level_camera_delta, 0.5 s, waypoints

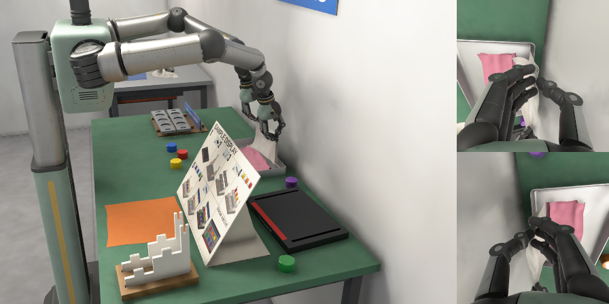R 184 652 1530, 25 97 7, -93 26 -28, 0, tips 0 -6 143, 23 2 145, 0 11 148, -23 1 146. L 123 647 1719, 25 97 8, 92 -26 28, 0, tips 0 14 143, 23 -5 145, 0 -3 147, -23 4 145. Base. Camera 1617, 0 43 90, 100 -1 0

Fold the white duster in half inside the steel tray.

R501496501500500501500t500503499i500500500m500494498r500500500 L501486501500500500500t500498500i500499500m500504498r500500500 B501500500
